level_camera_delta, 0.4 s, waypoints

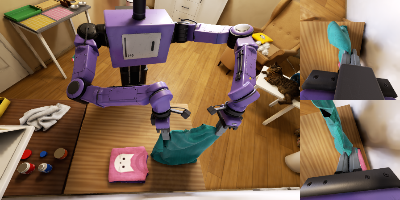R 121 550 196, 27 90 -35, -15 -32 -94, 7. L 361 548 221, -1 96 -29, -12 -29 -95, 6. Base. Camera 883, 8 82 56, 100 -10 0

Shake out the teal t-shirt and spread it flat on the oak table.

R493545552497495503501 L493545553505504498499 B500500500
